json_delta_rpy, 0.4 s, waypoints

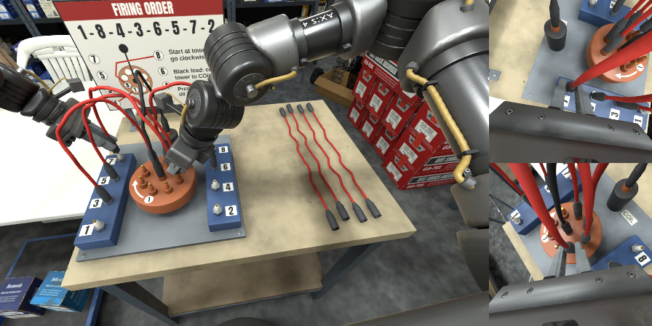R 487 78 138, 23 49 -84, 89 -45 -2, 18. L 617 256 119, 3 -56 -83, -100 -6 0, 18. Base. Head -10 48. Camera 128 -14 513, 66 -12 -74, -18 -98 0

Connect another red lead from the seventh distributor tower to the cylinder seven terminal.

{"right": {"position": {"x": 0.6, "y": 0.8, "z": -31.4}, "grip": 0.00}, "left": {"position": {"x": 0.9, "y": -0.4, "z": -31.9}, "rotation": {"roll": 0.0, "pitch": 0.1, "yaw": 0.0}, "grip": 0.00}}
